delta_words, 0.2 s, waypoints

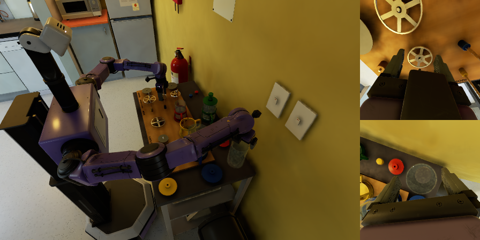R 261 660 535, 29 91 31, 73 0 -68, 94. L -146 786 1047, 0 100 0, -22 0 -97, 71. Base. Camera 818, -2 70 71, 100 3 0

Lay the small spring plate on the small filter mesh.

R right 0 L right 0 B500500500
